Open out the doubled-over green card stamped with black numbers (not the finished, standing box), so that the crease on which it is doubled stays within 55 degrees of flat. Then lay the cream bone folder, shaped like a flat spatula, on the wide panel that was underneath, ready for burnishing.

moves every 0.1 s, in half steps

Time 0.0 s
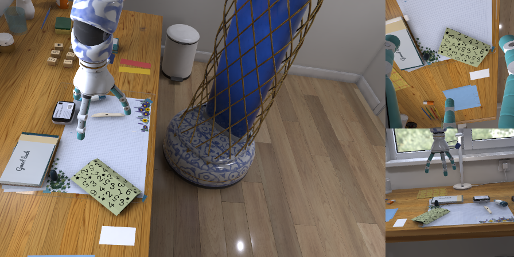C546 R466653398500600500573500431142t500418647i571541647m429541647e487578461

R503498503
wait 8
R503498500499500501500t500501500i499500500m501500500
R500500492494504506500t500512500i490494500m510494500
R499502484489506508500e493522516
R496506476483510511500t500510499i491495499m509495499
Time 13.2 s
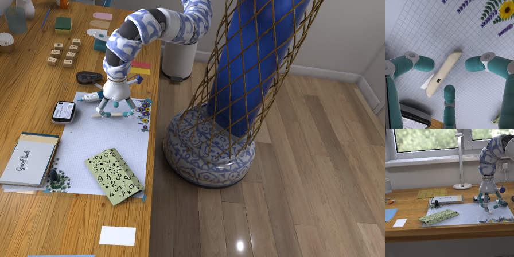C546 R471706453501600500521500402047t500469633i527516633m472516633e520639497

R503524500
Re499518501
hold
hold
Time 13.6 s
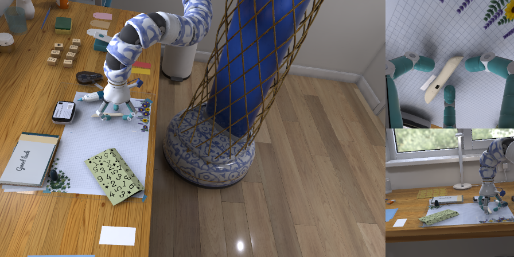C546 R471709453500600500520500402047t500469633i527516632m473516632e520642497

hold
hold
Rt500503500i496498500m504498500
Rt500504500
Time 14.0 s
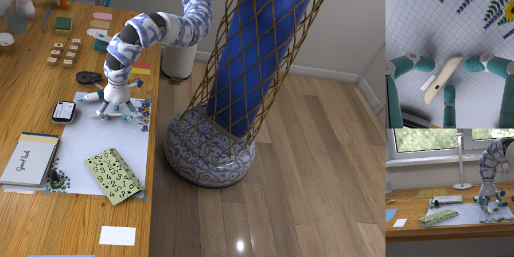C546 R472709453500600500520500402043t500470632i526515632m474515632e520642497

Ri496498500m504498500
Rt500505500i496498500m504498500
Ri496498501m504498501
Rt500504501i496498501
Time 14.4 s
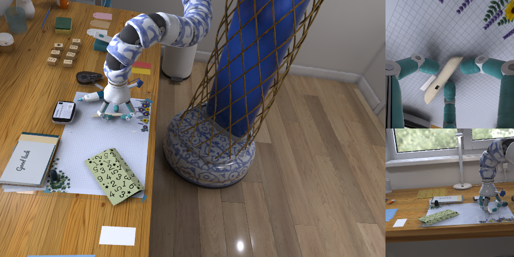C546 R472709453500600500520500402032t500476632i521512632m479512632e520642497

Ri496498501m504498501
Rt500503500i496498500m504498500
Rt500503500i496497500m504497500
Rt500503500i496497500m504497500
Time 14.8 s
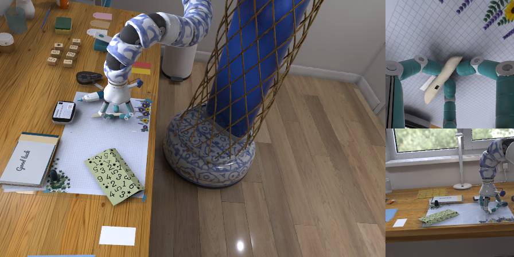C546 R472709453500600500520500402022t500480632i516509632m484509632e520642497

Rt500503500i496498500m504498500
Rt500503500i496498500m504498500
Rt500504500i496498500m504498500
Rt500498500i496497500m504497500
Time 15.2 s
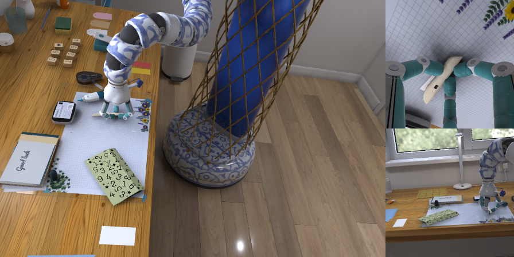C546 R472709453500600500520500402016t500482633i512508633m487508633e520642497

Rt500498500i496497500m504497500
Ri496497500m504497500
Ri496497500m504497500
Ri496497500m504497500
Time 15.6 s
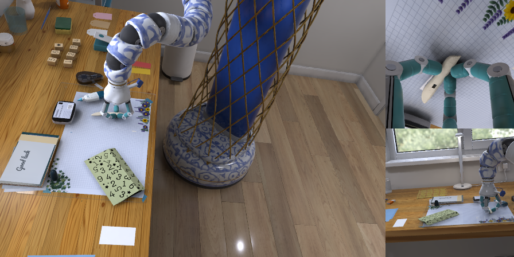C546 R472709453500600500520500402011t500479633i508505633m492505633e520642497

Ri496497500m504497500
Rt500502500i498498500
R501502501t500504498i497498497m503498497
Rt500506498i496497496m504497496
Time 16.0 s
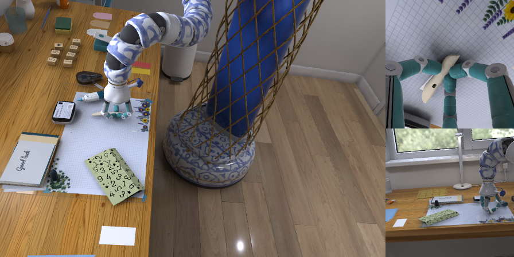C546 R472709453500600500520500402009t500479633i507504633m493505633e520642497

hold
Rt500505498
hold
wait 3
R501494501
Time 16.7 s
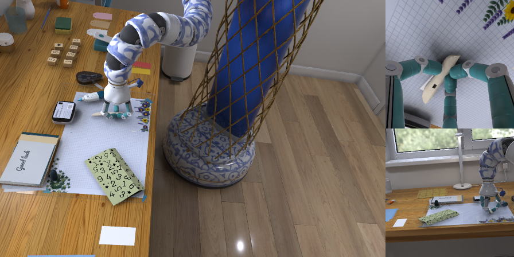C546 R472709453500600500520500402009t500480633i507505633m493505633e520642497

R501486501
R501478501
R501474499501498501500
R497478494501486501500
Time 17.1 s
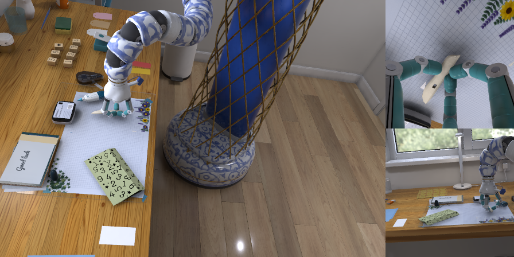C546 R472706453500600500521500402009t500479633i507505633m493505633e521641497

R492484489500470500500
R489488486500458500500
R487492484500452500500
R489494483500452500500
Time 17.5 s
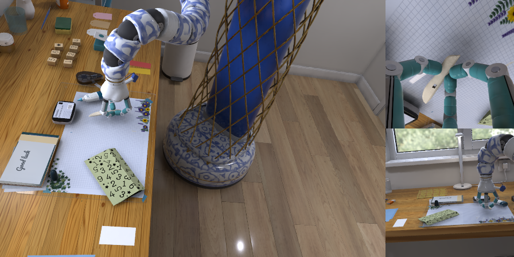C546 R470704451500600500542500409009t500479633i507505633m493505633e518639496

R489494483500452500500
R489496483500452500500
R489496486500452500500
R489496483499452501500
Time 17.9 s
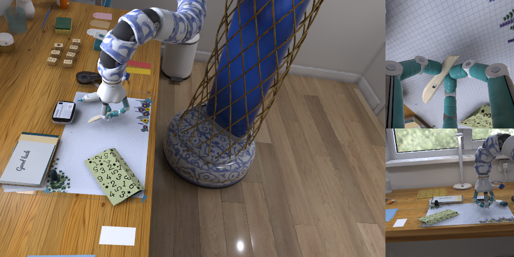C546 R468704448500600501564500423009t500479633i507505633m493505633e513638495

R487496484497452500500
R487496484497450500500e475504494
R487496484500450500500e472502494
R486496483500452500500e472500497
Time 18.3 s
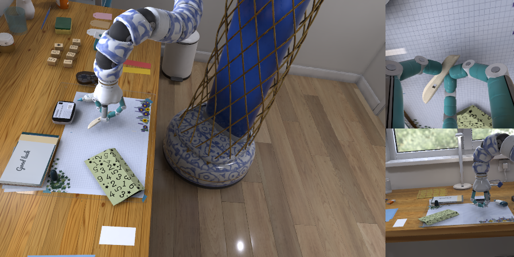C546 R465704445500600500582500443009t500479633i507505633m493505633e509638494

R490496482500452500500
R489500483500452500500
R489502483499452501500
R487500484499452501500
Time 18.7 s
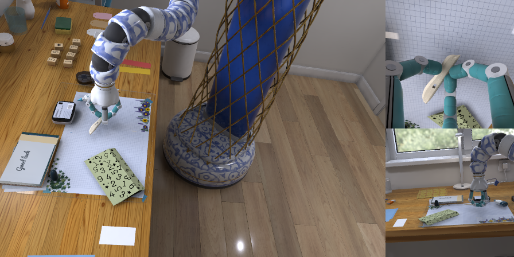C546 R463704442500600500594500467009t500479633i507505633m493505633e505637494

R487500484499452501500
R489500486500450500500
R486502486500450500500
R487500484500452500500
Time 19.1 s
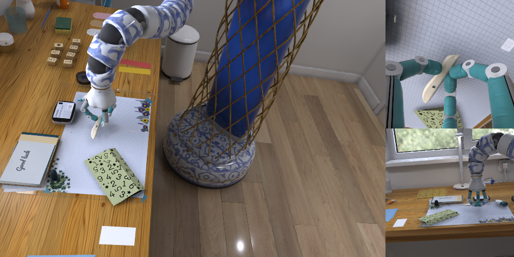C546 R461704440500600500600500494009t500479633i507505633m493505633e499635494

R487504484500452500500
R490504482499452499500
R486502483497452500500
R487502482497452500500
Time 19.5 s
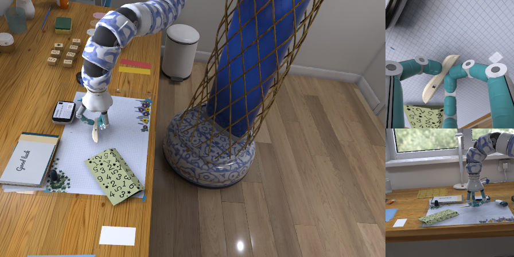C546 R459705437500600500598500521009t500479633i507505633m493505633e492632494

R487504484499452501500e438468508
R489506486500452500500
R489506486500454500500
R493504493500466500500
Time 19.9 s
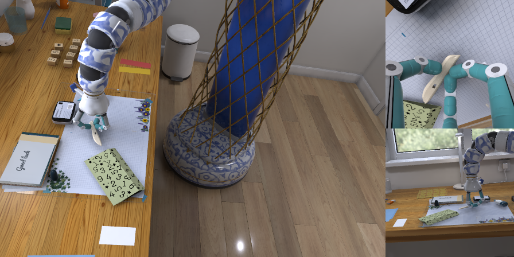C546 R457706434500600500589500546009t500479633i507505633m493505633e483627494

hold
hold
R501498499
hold
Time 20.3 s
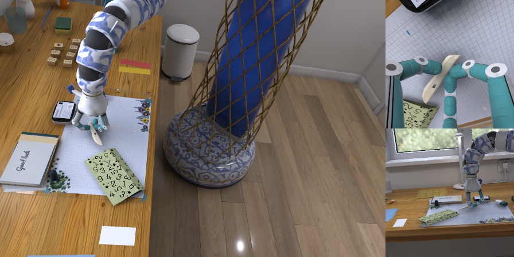C546 R456706434500600500586500550009t500479633i507505633m493505633e480625495

hold
R507502496
R511506492
R517510489
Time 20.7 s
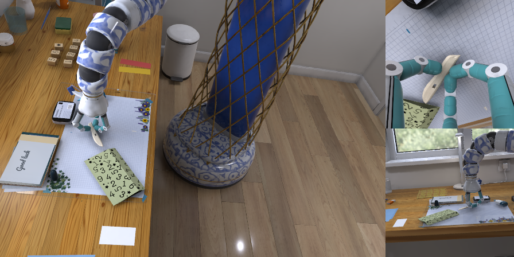C546 R457707433500600500586500550009t500479633i507505633m493505633e481625494

R517510486
R519506482
R517502477
R517500475
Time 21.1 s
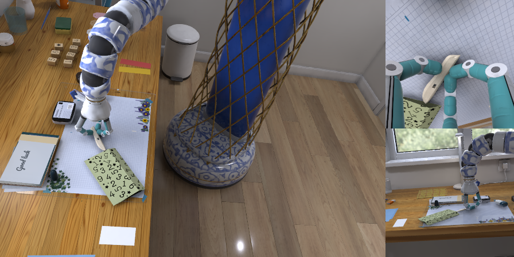C546 R459708430500600500586500550009t500479633i507505633m493505633e482626492

R519500473
R520498472
R517496472
R517496472
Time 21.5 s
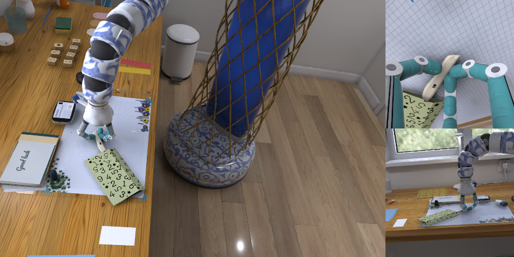C546 R462709426500600500587500550009t500479633i507505633m493505633e483625488

R517496472
R519498470
R516500473
R514500480
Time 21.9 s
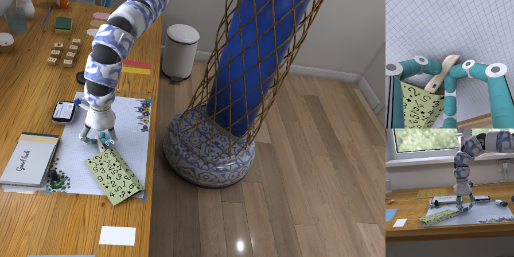C546 R464708421500600500586500550009t500479633i507505633m493505633e483624484

R510502490
R506502497
hold
hold
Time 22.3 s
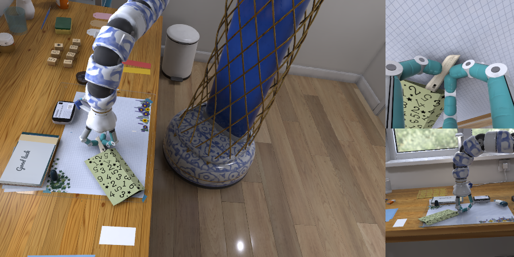C546 R465709420500600500587500550009t500480633i507505633m493505633e484623483

hold
hold
Rt500504498i498498497m502498497
Rt500498500i506503499m493503499
Rt500493500i516508500m484508500
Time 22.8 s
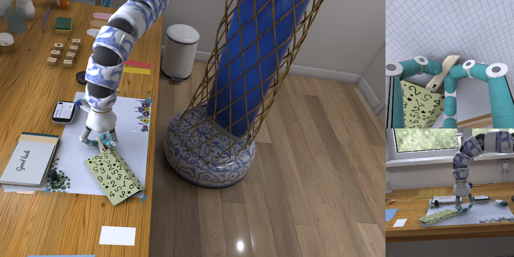C546 R465709420500600500586500550010t500479633i508505632m493506632e484623483

Rt500490501i518510501m482509501
Rt500491502i514508501m487507501
Rt500493501i507504500
Rt500495501
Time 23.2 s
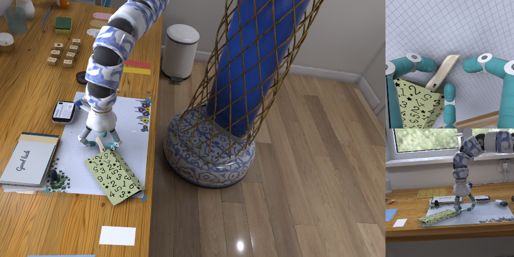C546 R465709420500600500586500550042t500470633i525515633m475514633e484623483

Rt500496501
Rt500499501i498499499m502499499
Rt500503500i494497498m505497498
Rt500506498i491495496m508495496
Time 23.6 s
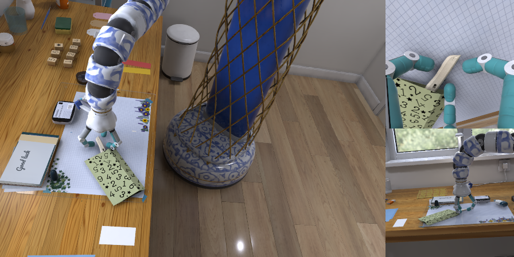C546 R465709420500600500586500550039t500470633i522513631m478513631e484623483

Rt500502499i502501501m497501501
Rm495503502
Rt500498501
R503496500
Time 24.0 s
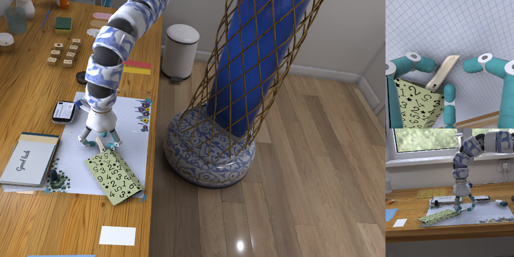C546 R465709420500600500586500550042t500470633i525514632m475514632e484623483

R503490500i502501501
R503482500
R500474500
R501468501e501490501
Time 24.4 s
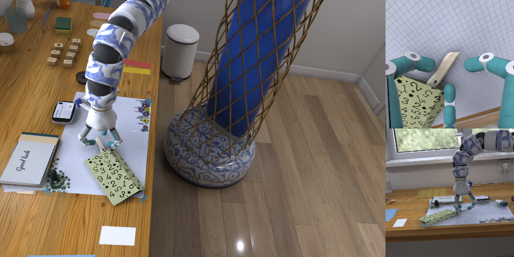C546 R465706420500600500586500550044t500470633i526515633m474515632e484622483

R501458501
R501448501e492468500
R501456501e487464501
Re487474498
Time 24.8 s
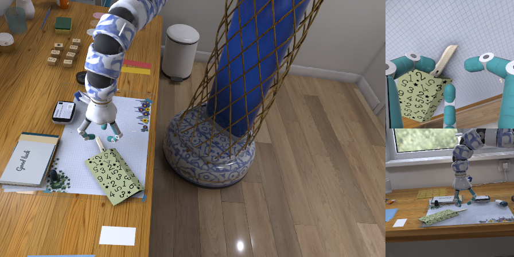C546 R465700420500600500586500550044t500470633i526515633m474515632e484619483

hold
hold
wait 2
Rt500494505i505503505m494503506
Rt500478513i519511513m480511514
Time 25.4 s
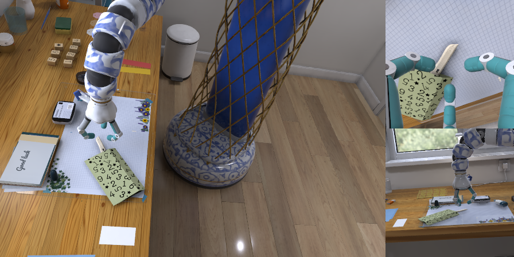C546 R465699420500600500586500550047t500468634i527516634m473516634e483617484

Rt500464514i530517514m470518514
Rt500457507i534519508m466520508
Ri523513502
Rt500485498i515509498m485509498
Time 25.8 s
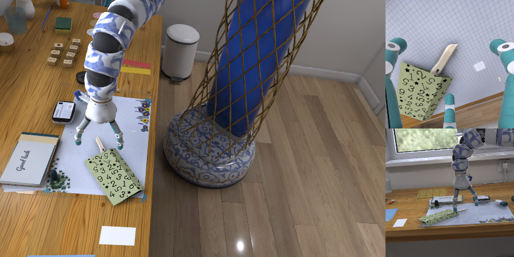C546 R465699420500600500586500550134t500422648i564537648m436537648e483617483

hold
hold
R501496496492508497500t500505500i495497499m504497499
R503494492483514497500t500515500i490494500m510494500
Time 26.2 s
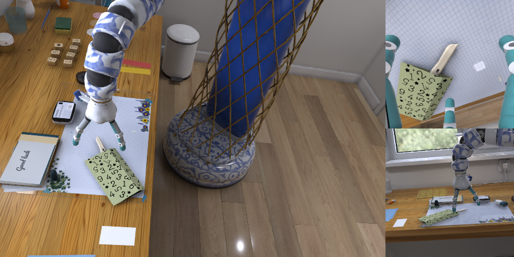C546 R465699420500600499587500550142t500420647i569540647m431540647e483617484

R503492489476520496500t500513500i490494500m510494500
R506490486472522494500t500509500i490494500m510494500
R504492487473524493500t500505500i490494500m510494500
R504492484475524491500t500504500i490494500m510494500e535546530
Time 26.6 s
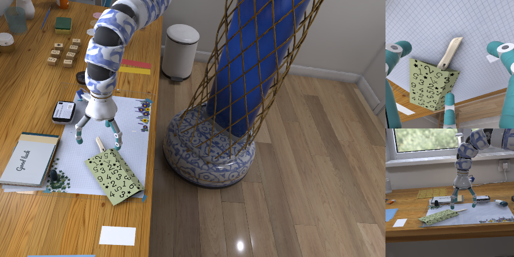C546 R465698418502599485592503539112t500434647i555532647m445532647e486623490

R503492483475524491500t500505500i490494500m510494500e544552519
R503492483476524490500t500507500i490494500m510494500e551558512
R504496484476524490500t500508500i490494500m510494500
R506496486477526489500t500509500i490494500m510494500
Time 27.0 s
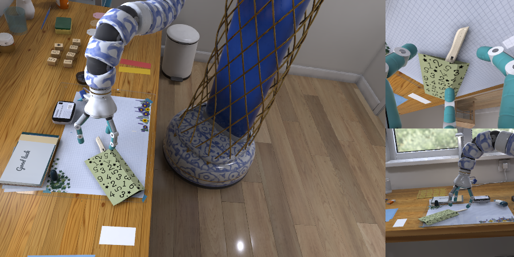C546 R466697414505596472596502526088t500442647i543524647m457525647e493632493

R504498484480526489500t500509500i496498500m504498500
R504496482482526487500t500508500i496498500m504498500
R504496482483526486500t500509500
R506498480482528484500t500503499i493496499m507496499
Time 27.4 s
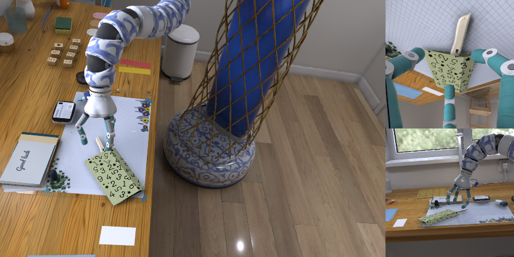C546 R466696411508592461599497512072t500453647i537521647m463521647e496636495

R506498477485528484500t500513497i480489494m520488494
R506498477486530483500t500505499i495497499m505497499
R506498477490530482500t500501500i506504501m494504501
R506500477493530482500i511506503
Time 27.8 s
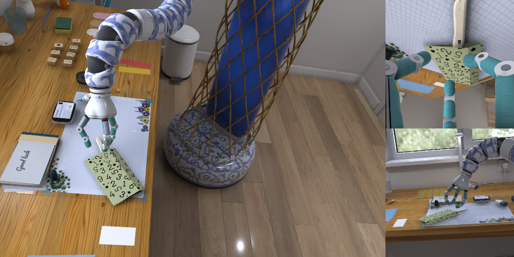C546 R467696408509588453599488496055t500461646i529517645m471517645e497639497

R506500475496530482500t500498501
R506500475497528483500
R506500480499520487500m499500500
hold
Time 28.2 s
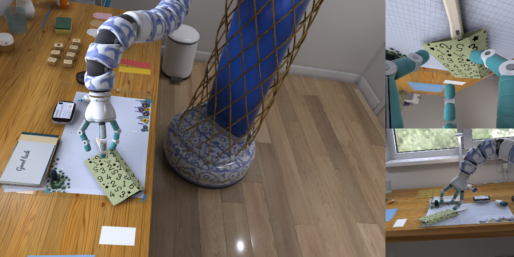C546 R468696404510586450596478481066t500459647i535520647m465521646e494640496

hold
R503498500
hold
hold
R504512501
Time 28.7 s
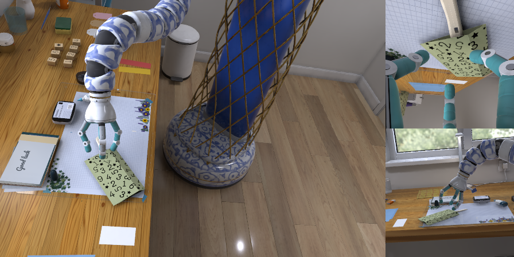C546 R468696403510586450595477480066t500459647i535520647m465520646e494640496

R506524503
R506530503
R503524503
R501518501
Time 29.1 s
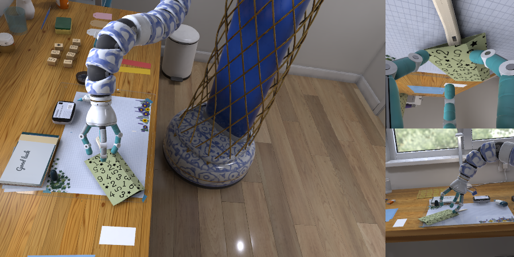C546 R468700404511586450595477480066t500459647i535520647m465520646e494642497

R500514500
Ri501500500
hold
hold
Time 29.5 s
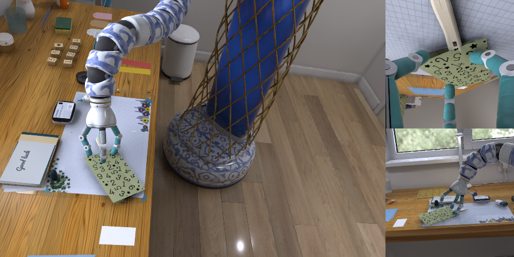C546 R468702404511586450595477480066t500459647i534521646m465520646e494642497

R503504500i502499500
hold
Ri503499501
R501504499i504499501
R501506499
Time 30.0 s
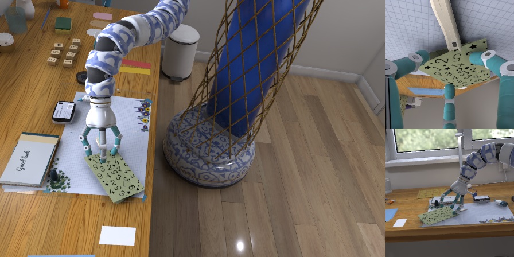C546 R468702404511586450595476480065t500459647i534521646m465520646e494642497

R500506497497500503500i505499501
R501506499
Ri504498501
Ri504497502
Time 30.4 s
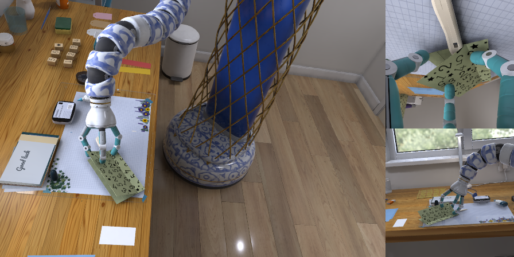C546 R468702403510585449595477480066t500459647i535522646m465520646e494643497

Ri505497502
hold
hold
hold
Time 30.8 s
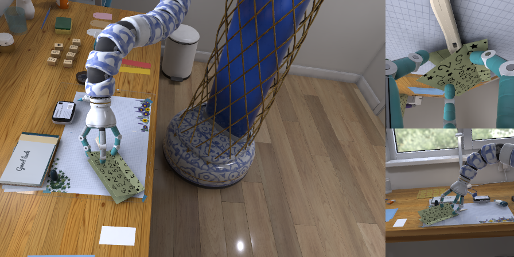C546 R468702404510586449595477480066t500459647i534521647m465520646e494643497

Ri506497501
hold
hold
Ri507496501
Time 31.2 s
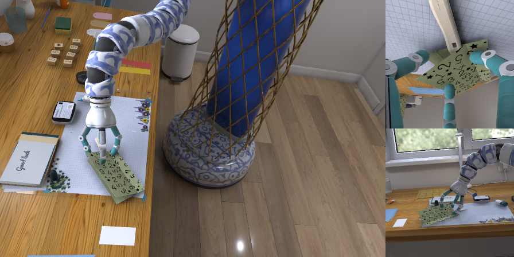C546 R468702403510585449595477480066t500459647i534521647m465520646e494643497

hold
hold
R503506497500494503500
R503506497500490503500i507496501
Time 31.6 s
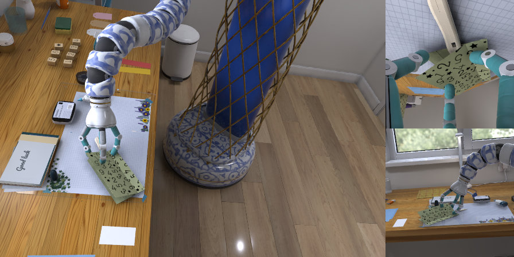C546 R468702403511585449595477481066t500459647i535521647m465520646e493643497

R504506496501486501500
R504508496501486501500i507496501
R504506496500486503500
R503506497499486504500
